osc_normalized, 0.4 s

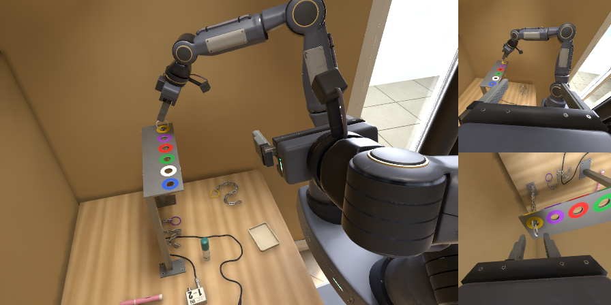R 470 -509 1147, 42 -15 -89, 35 94 0, 37. L 315 15 1381, -17 -93 -33, -98 14 12, 110. Base. Camera 525 344 1645, -23 -75 -63, -95 32 -4

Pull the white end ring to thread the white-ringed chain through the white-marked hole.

[0.034, -0.006, -0.153, 0.000, 0.000, 0.000, 0.33, -0.001, -0.002, 0.000, 0.000, 0.000, 0.000, -1.00, 0.000, 0.000, 0.000]
